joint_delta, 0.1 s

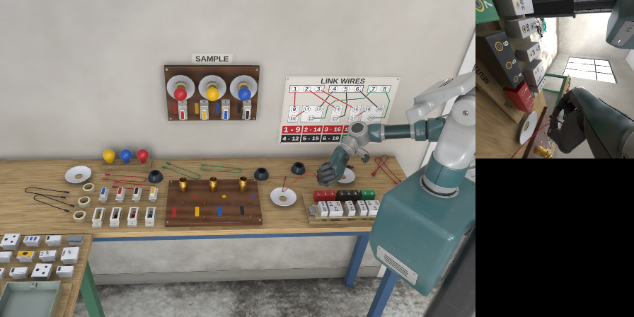R joints 65 68 -88 97 145 -57 -161, 477 -165 950, 52 60 -61, -76 65 0, 0, tips 19 38 107, 19 53 109, 7 45 62, -10 43 56, -22 42 51. Torso joints 753. Base. Camera -174 769 1916, 59 -51 -63, -63 -77 3

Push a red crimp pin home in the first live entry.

R429495551495507514452501t501525479i506476478m500500500r500500500l500500500 B500500500
